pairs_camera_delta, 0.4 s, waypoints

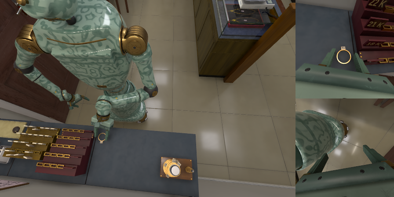R -591 40 1213, 27 31 91, -86 51 9, 110. L -266 217 765, -20 91 37, -95 -27 15, 56. Base. Camera 1650, -4 -40 -92

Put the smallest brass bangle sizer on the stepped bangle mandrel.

R: position x=+0 y=+0 z=+0 | L: position x=+0 y=+3 z=+6 | base forward=+0 left=+0 turn_left=+0.0
